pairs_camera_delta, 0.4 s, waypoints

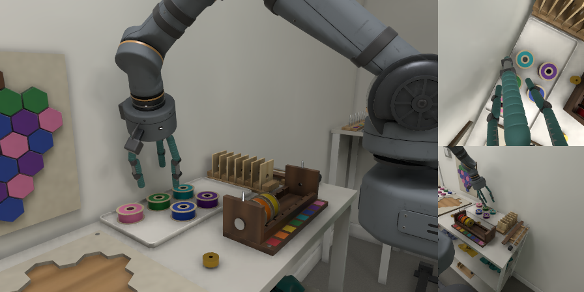R -139 69 725, -2 77 63, 86 -32 41, 76. Base. Camera 308, 0 -97 -23

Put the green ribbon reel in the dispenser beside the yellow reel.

position x=+0 y=+39 z=+9 rotation rx=+0.0 ry=-0.1 rz=+0.1
